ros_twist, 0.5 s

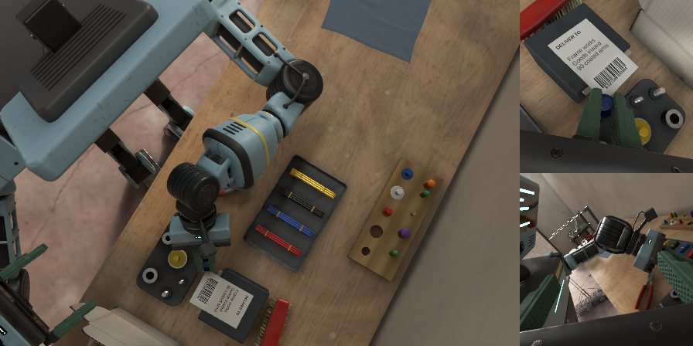R 391 -270 317, 12 99 -7, 91 -14 -39, 110. L 524 -112 122, 50 -45 -74, -65 -76 2, 12. Camera 579 -19 1055, -12 13 -99, 71 70 1

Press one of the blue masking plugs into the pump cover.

right_twist: {linear: {x: 0.000, y: 0.000, z: 0.000}, angular: {x: 0.00, y: 0.00, z: 0.00}}
right_gripper: {position: 0.110}
left_twist: {linear: {x: -0.146, y: -0.170, z: -0.018}, angular: {x: 0.00, y: 0.00, z: -0.32}}
left_gripper: {position: 0.000}
